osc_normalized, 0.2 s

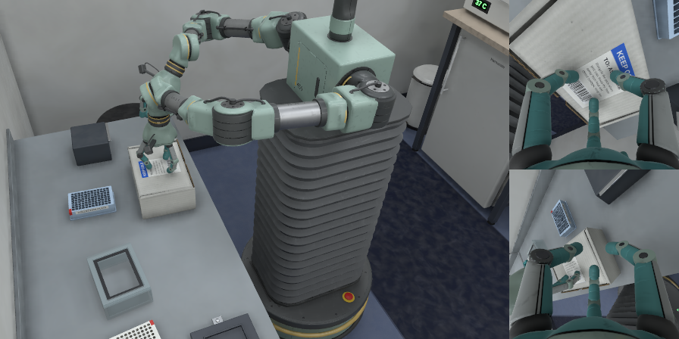R 524 -223 980, 60 24 -76, -71 -27 -65, 40, tips 0 -28 146, 24 14 147, -24 14 147. L 536 -62 920, 4 0 -100, 100 -7 4, 54, tips 0 36 147, 30 -17 147, -29 -18 147. Base. Camera 737 1014 1842, -32 -68 -66, -92 39 4

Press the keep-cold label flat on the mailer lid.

[0.000, 0.000, 0.000, 0.000, 0.000, 0.000, 0.43, 0.000, 0.000, 0.000, 0.000, 0.000, 0.000, 0.000, 0.000, 0.000, -0.008, -0.003, 0.010, 0.002, -0.006, 0.000, 0.25, 0.000, 0.000, 0.000, 0.000, 0.000, 0.000, 0.000, 0.000, 0.000, 0.000, 0.000, 0.000]
